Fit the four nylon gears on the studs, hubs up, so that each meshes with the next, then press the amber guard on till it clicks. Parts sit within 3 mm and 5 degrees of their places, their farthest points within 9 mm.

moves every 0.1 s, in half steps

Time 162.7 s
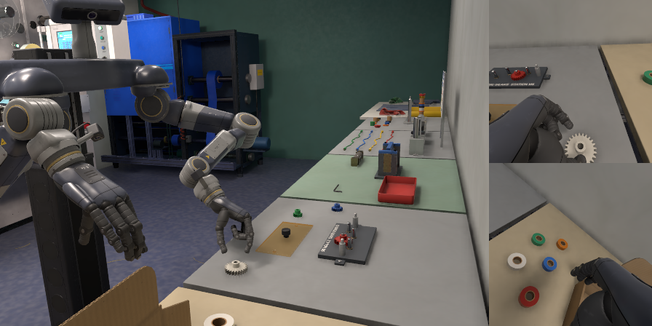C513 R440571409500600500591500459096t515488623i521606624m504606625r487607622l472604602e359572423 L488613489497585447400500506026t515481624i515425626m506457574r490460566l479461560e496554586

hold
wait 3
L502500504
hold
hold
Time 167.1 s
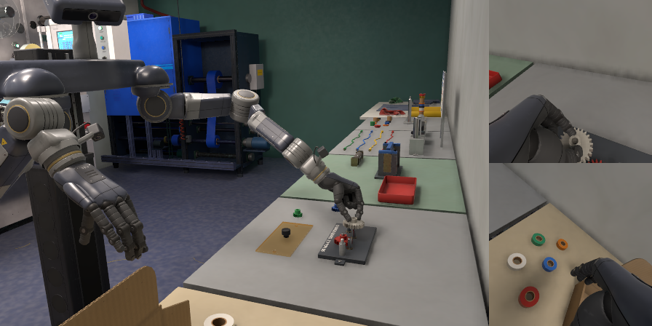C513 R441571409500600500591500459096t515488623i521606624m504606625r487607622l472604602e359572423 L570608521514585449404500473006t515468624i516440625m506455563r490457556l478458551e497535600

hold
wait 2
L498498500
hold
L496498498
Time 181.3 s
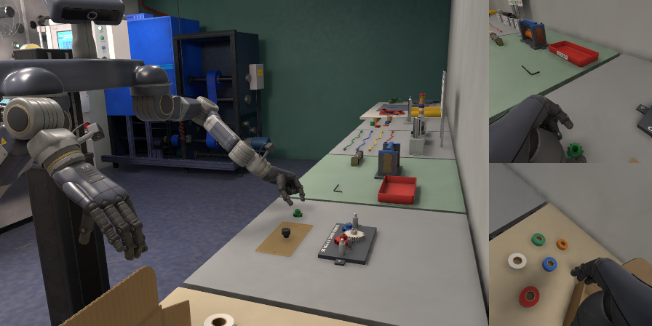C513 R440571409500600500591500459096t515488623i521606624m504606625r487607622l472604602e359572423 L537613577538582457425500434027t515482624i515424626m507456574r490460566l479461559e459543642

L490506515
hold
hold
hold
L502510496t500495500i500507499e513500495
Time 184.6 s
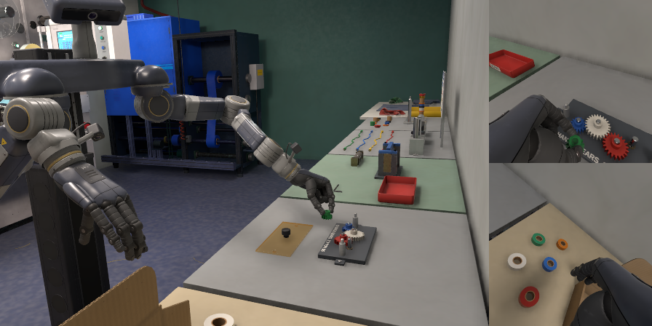C513 R441571409500600500591500459096t515488623i521606624m504606625r487607622l472604602e359572423 L555606529524583449409500458006t515469624i516440626m507455562r490458557l478458551e490540613

L538498398498518500500e541498418
L535502407500516500500e533502421
L529508423500512500500e524506428
L518514446500508500500e517510441
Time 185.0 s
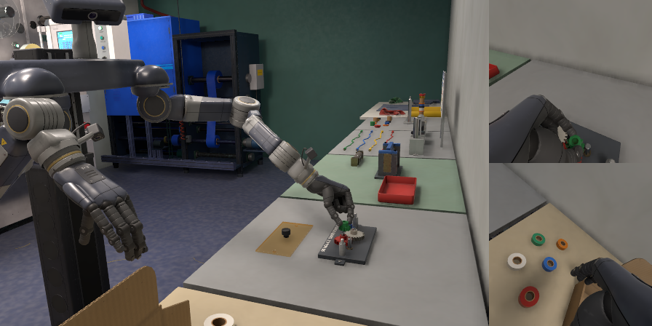C513 R441571409500600500591500459096t515488623i521606624m504606625r487607622l472604602e359572423 L561606510517583446405499468006t515469624i516440626m507455562r490458556l478458551e498540596

L509512471e508510465
L503508490e502506486
hold
hold
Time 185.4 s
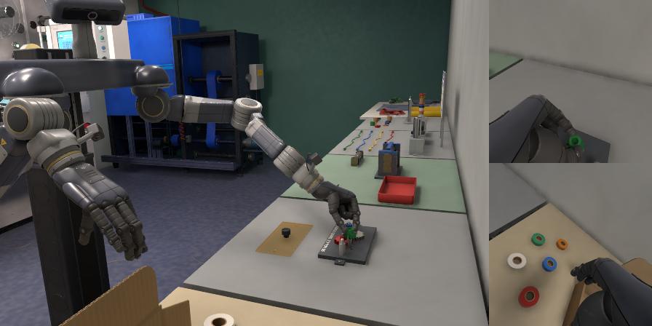C513 R440571409500600500591500459096t515488623i521606624m504606625r487607622l472604602e359572423 L563609504516583446404499471006t515469624i516440626m507455562r490458556l478458551e499542592

hold
L498500502500498498500
L498502502500498496500
L498504502500498496500
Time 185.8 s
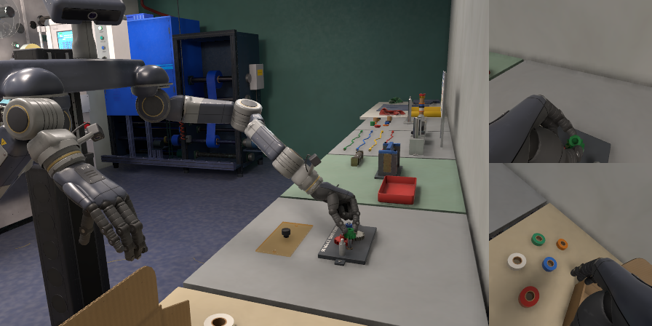C513 R441571409500600500591500459096t515488623i521606624m504606625r487607622l472604602e359572423 L563609504518582446405501470006t515469624i516440626m507455562r490458556l478458551e499542591

L498506504
L498508502
L498508502
L498508502
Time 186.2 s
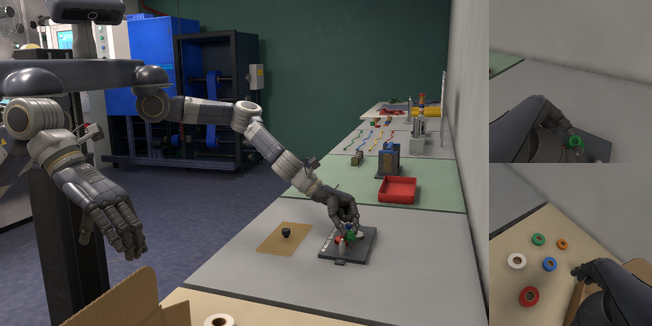C513 R441571409500600500591500459096t515488623i521606624m504606625r487607622l472604602e359572423 L563611504519582447405502469006t516469624i516440626m507455562r490458556l478458551e498544591

L498508502
L500510502
L500510502
L498510502
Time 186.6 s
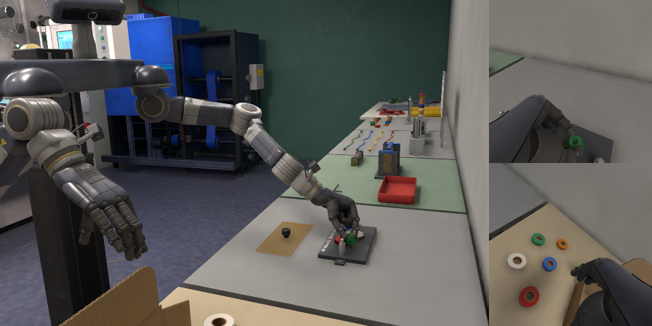C513 R440571409500600500591500459096t515488623i521606624m504606625r487607622l472604602e359572423 L563613504519582447405502469006t516469624i516440626m507455562r490458556l478458551e498546591

L498508502
L498508502
L500510502
L500510502
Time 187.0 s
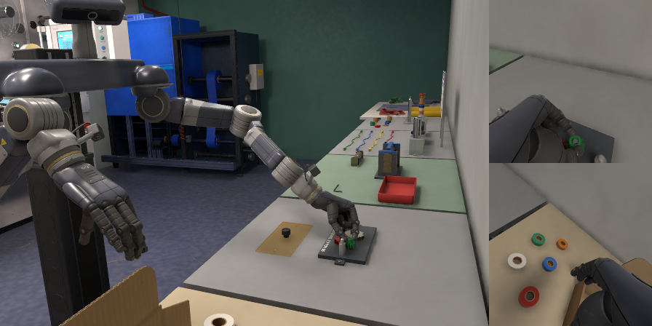C513 R440571409500600500591500459096t515488623i521606624m504606625r487607622l472604602e359572423 L563616504519582446405502469006t516469624i516440626m507455562r490458556l478458551e498547590

L498510502
L498506502e503498492
Le503496494
L500500502
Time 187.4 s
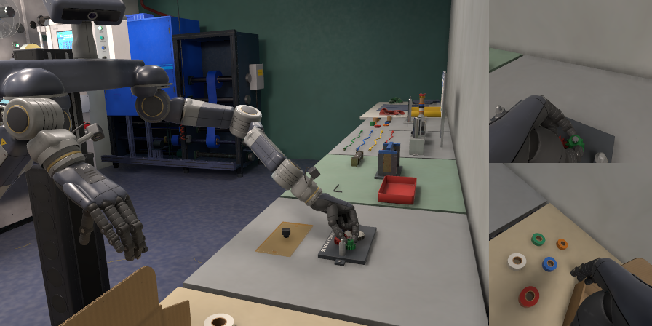C513 R440571409500600500591500459096t515488623i521606624m504606625r487607622l472604602e359572423 L563617504519582447405502469006t516469624i516440626m507455562r490458556l478458551e498547590

hold
hold
Lt501495499i501506498
L498498502t499500500i500501500
Lt500501500i500498500
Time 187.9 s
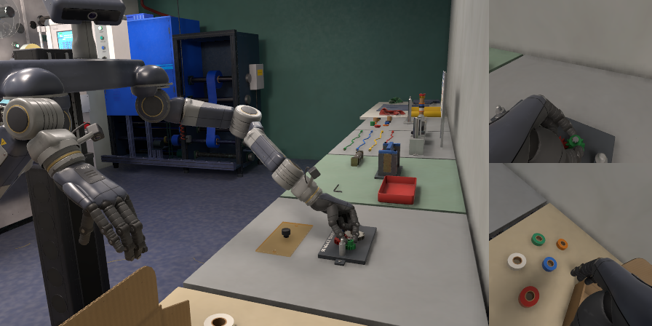C513 R440571409500600500591500459096t515488623i521606624m504606625r487607622l472604602e359572423 L563617504519582446405502469007t516470624i516440626m507455562r490458556l478458551e498548590

Lt500502500i500497500
L500492502t500503500i499496500
L496484504t500508500i499491500m500500502r500501502l500501501
L485470512500502500500t499514500i499485500m500503504r500503503l500500503
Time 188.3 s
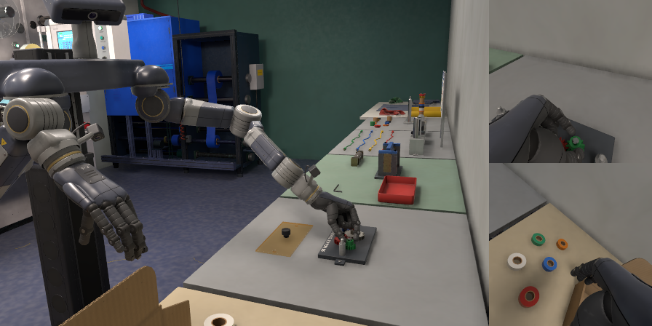C513 R441571409500600500591500459096t515488623i521606624m504606625r487607622l472604602e359572423 L563616504519582447405502469012t516472624i516436626m507455562r490458556l478458551e498547591

L467462524500504500500t500510500m500501506r500501506l500501503e496476540
L445466544500506500500t500506500m499500506r500501504l501502506e487476561
L423478560500508500500m499500506r500500503e473486583
L414490569498510502500m500500506r500500502l500500503e462494588
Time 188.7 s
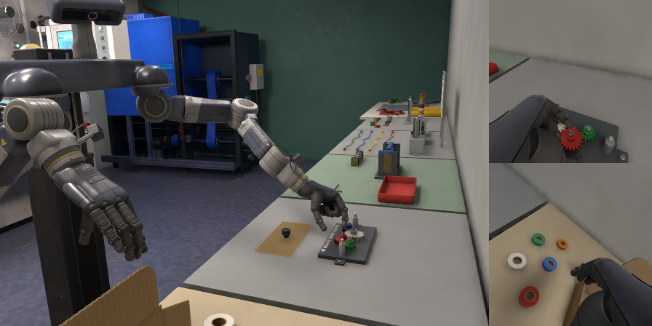C513 R441571408500600500591500459096t515488623i521606624m504606625r487607622l472604602e359572423 L554609511517583446404502472029t515483625i515422626m506456569r490460562l478460556e495543604

L410500568498510502500i500501500r500500502l500500502e454498587
L410508568498510502500m500500502r500500502e446504583
L412512565498510502500r500500502e439510578
L425516558500508502500r500500502e443510564
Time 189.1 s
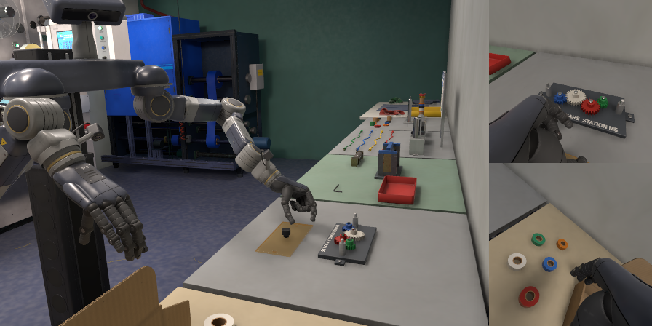C513 R441571409500600500591500459096t515488623i521606624m504606625r487607622l472604602e359572423 L533610527512582444402501480030t515484625i515423626m506456574r490460565l478461559e483543623

L439516545500506502500e450508551
L461514528500504500500e469506529
L480508514e485504512
L493504505
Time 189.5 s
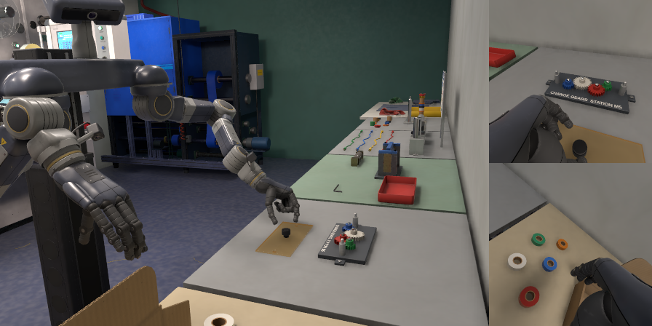C513 R440571409500600500591500459096t515488623i521606624m504606625r487607622l472604602e359572423 L524613534511582443402501482029t515484625i515423626m506457574r490460566l478461559e475545630

hold
hold
hold
L500510496t500495500i500507500
L501522490
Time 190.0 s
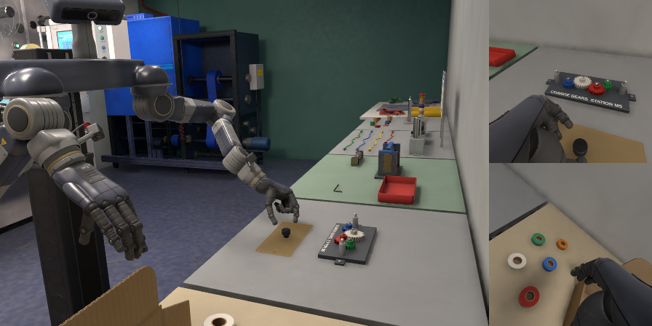C513 R440571409500600500591500459096t515488623i521606624m504606625r487607622l472604602e359572423 L524614534510582444402500482028t515483625i515424626m506457574r490460566l478461559e475546630

L499528488t500495500i500507500
L499526492t500495500i500508500
L498520496i500507500
L498512500t499496500i500508500
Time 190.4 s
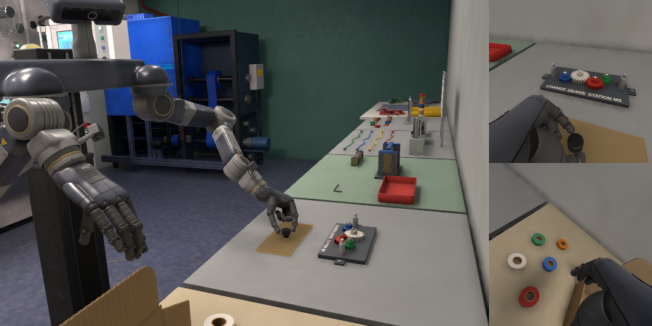C513 R441571409500600500591500459096t515488623i521606624m504606625r487607622l472604602e359572423 L524619532510582444402500483017t516477625i515434626m506457574r490460566l478461559e475552628

Lt500495500i501508500
Lt500495500i500502499
Lt500497499i501506498
Lt501491497i502512496m500500498r500500498l501500499
Lt501485496i503519494m500500497r500500497l501500497
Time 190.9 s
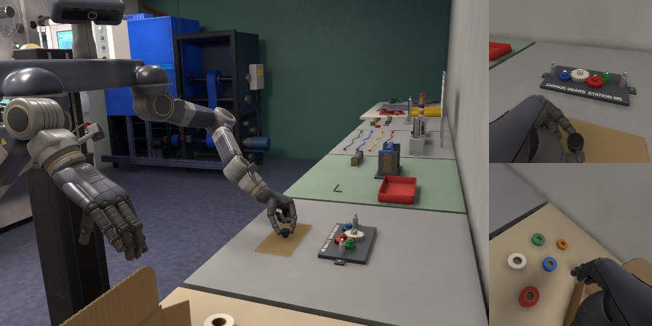C513 R441571409500600500591500459096t515488623i521606624m504606625r487607622l472604602e359572423 L524620532510582444402500483013t515475624i516438626m506456574r490460566l479461559e475552628

Lt501482495i503519493m500500497
Lm500500497r500500497l501500497
Lt502481495m500500497r500500497
Lm500500497l500500498
L500494500m500500497r500500497l500500498
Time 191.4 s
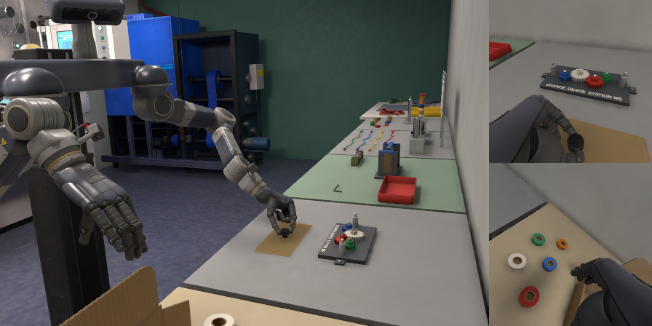C513 R441571409500600500591500459096t515488623i521606624m504606625r487607622l472604602e359572423 L524620532510582444402500483012t515475624i516440626m506456569r490460561l479461555e475552628

L504488500
L517472496i502517494m500500497r500499497l500499498e523468493
L533458490
L558448482i503517494m500500497l500499498
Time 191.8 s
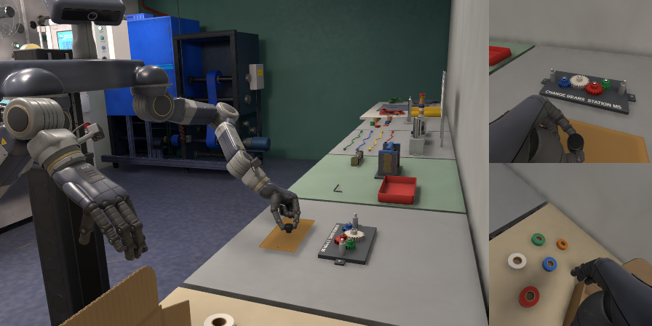C513 R441571409500600500591500459096t515488623i521606624m504606625r487607622l472604602e359572423 L527616531510582444402500483012t515475624i515440626m506456566r490460558l479460553e479547626

L579446477e551436459
L592450472m500499498r500499499l500499499e554432448
L598458469e549444443
L598468469e546456435
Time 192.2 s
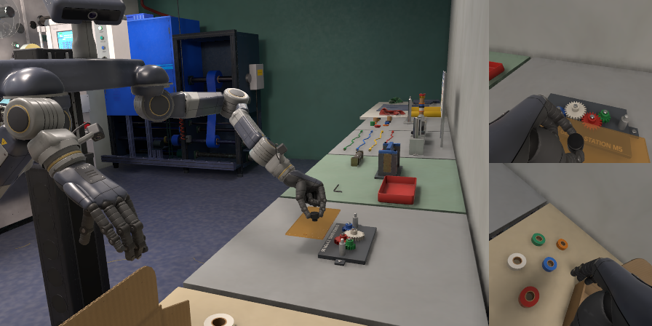C513 R441571409500600500591500459096t515488623i521606624m504606625r487607622l472604602e359572423 L547605525510582444402500483012t515474624i516439626m506455563r490459557l478459551e489533616

L596478470r499498499e540468434
L581494477e533480439
L560506485
L533510492
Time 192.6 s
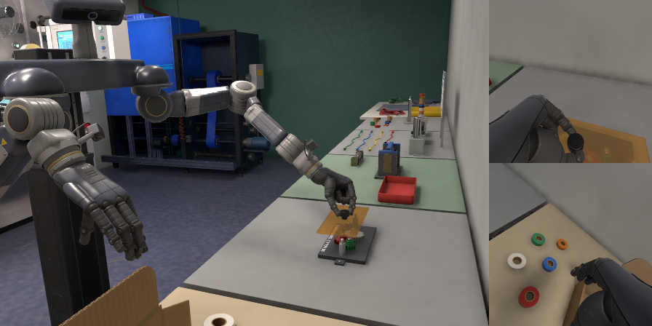C513 R441571409500600500591500459096t515488623i521606624m504606625r487607622l472604602e359572423 L565603519510582443401500483012t515474624i516439626m506455563r490457556l478459551e496528603

L512508497
L502504502
hold
hold
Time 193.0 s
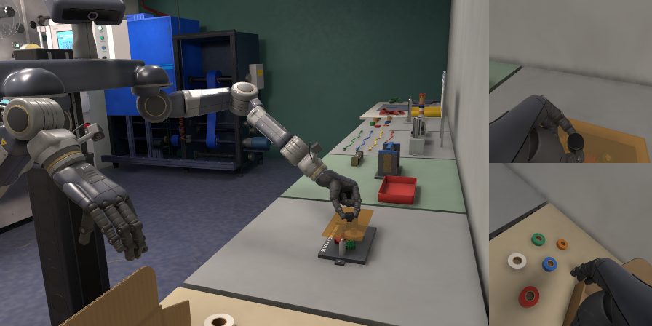C513 R440571409500600500591500459096t515488623i521606624m504606625r487607622l472604602e359572423 L567605518510582444402500483012t515474624i516439626m506455563r490457556l478459551e497529602

hold
hold
L498502500
L498504500
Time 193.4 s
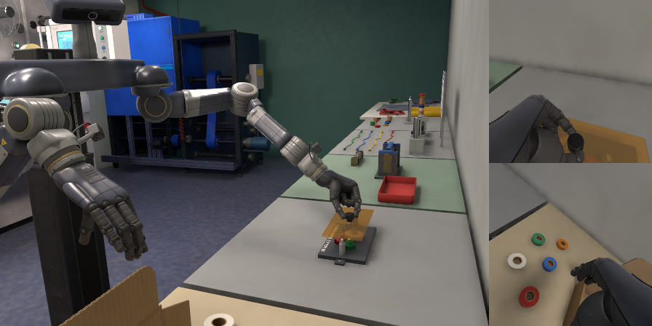C513 R441571409500600500591500459096t515488623i521606624m504606625r487607622l472604602e359572423 L567605518510582444402500483012t515474624i516439626m506455563r490457556l478459551e497530602

L498506500
L498508500498500502500
L496510502
L498512502
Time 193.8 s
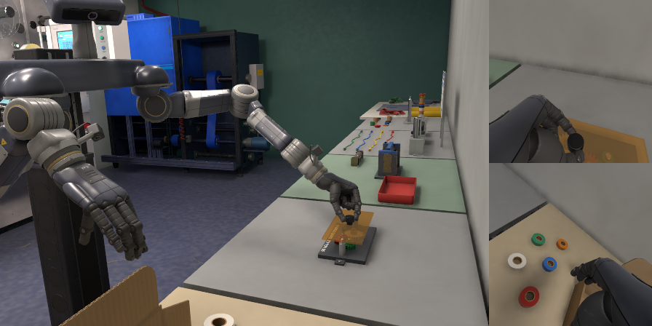C513 R441571409500600500591500459096t515488623i521606624m504606625r487607622l472604602e359572423 L567607518510582443402499483012t515474624i516439626m506455563r490457556l478459551e497532602

L500510502
L498508502t503482495
hold
L498502502
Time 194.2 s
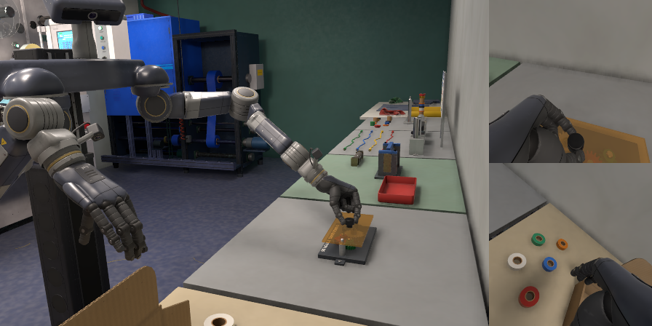C513 R440571409500600500591500459096t515488623i521606624m504606625r487607622l472604602e359572423 L567609518510581443402500483012t516474624i516439626m506455563r490457556l478459551e497533602

hold
hold
L498510502t504470489i505528487m500500501r500500501
L498518502t506457479i508540476
L498524502t506455477i509542474e503516490
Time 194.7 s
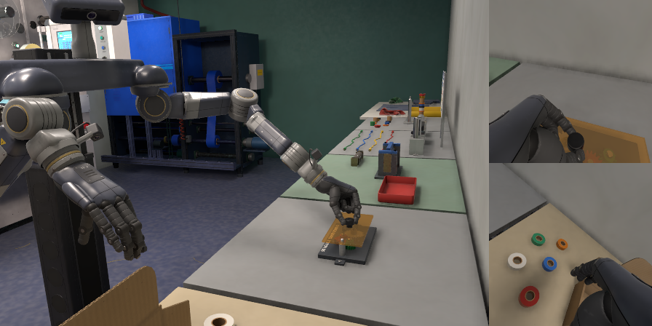C513 R440571409500600500591500459096t515488623i521606624m504606625r487607622l472604602e359572423 L567609518510581442401500483011t516473624i516440625m506455564r490457557l478459551e497534602

L498532502502498500500m500500499r500500499e501518492
L500538502t504456478i509543472
L500544502t504457478
L500546502
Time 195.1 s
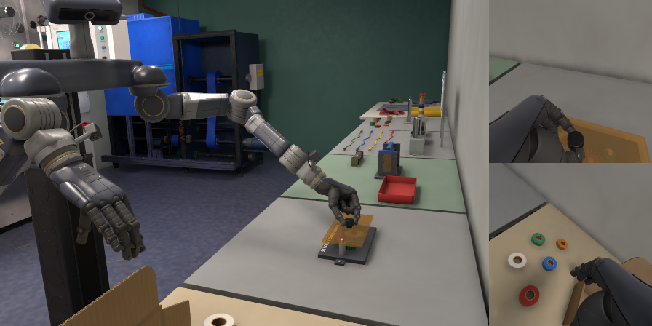C513 R439571409500600500591500459096t515488623i521606624m504606625r487607622l472604602e359572423 L567610518511580442402501483010t517472623i517439625m506455563r490457556l478459551e497536601

hold
hold
L502532500t503461481i508542476
L502522500t502467486i506537482
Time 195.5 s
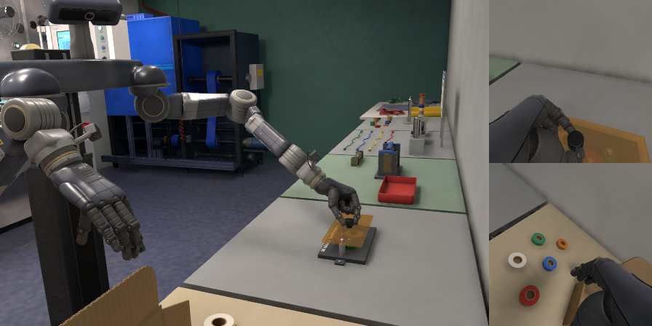C513 R440571409500600500591500459096t515488623i521606624m504606625r487607622l472604602e359572423 L567610518511581442402501483010t517472623i516438625m506455563r490457556l478459551e497536602

L502512500t501471489i505533485
L502504500t501473491i505530487
L500498500t501475492i504527489
L498496500t502475492i504524490
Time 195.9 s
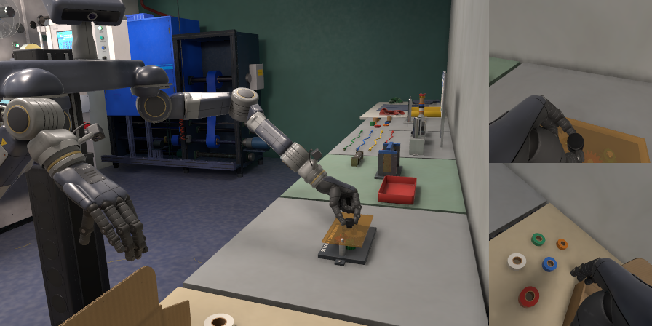C513 R441571408500600500591500459096t515488623i521606624m504606625r487607622l472604602e359572423 L567609518510582443402500482012t515474624i516440625m507455563r490457556l478459551e497534601

L498496502t503476493i504523491
Lt503477493i504522491
Li503521491
Lt502478494
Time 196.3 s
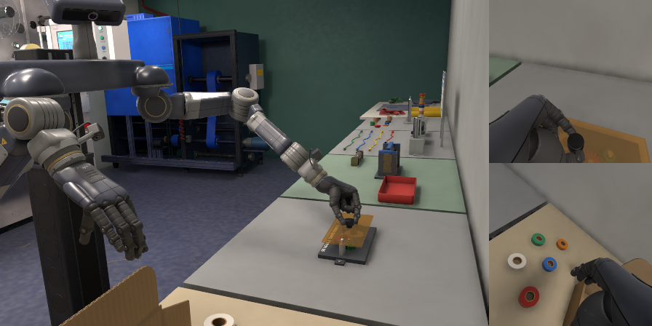C513 R441571409500600500591500459096t515488623i521606624m504606625r487607622l472604602e359572423 L567609518510582443402500482012t515474624i516440625m507455563r490457556l478459551e497534602

Li503521492
Li504520492
Lt502489498i502511497
L498500502t500500499i500501500
L498500500t500502500i499499500
Lt500503499i499498499
Lt500503500i500497499
